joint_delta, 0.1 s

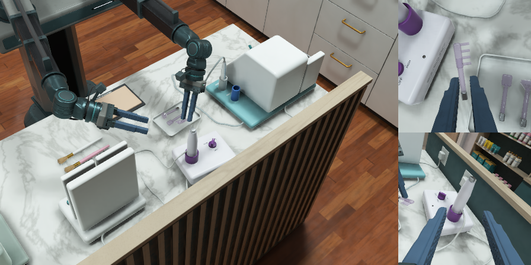R joints 12 116 149 70 -61 81, 855 -138 202, 64 71 -31, 77 -56 30, 52. L joints 0 133 166 27 -73 102, 821 60 73, 29 -44 -85, -94 -32 -16, 15. Torso joints 647. Camera 1614 -619 1239, -47 44 -77, 64 76 4

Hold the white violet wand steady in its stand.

R500500499499501573497 L513497496582548497485
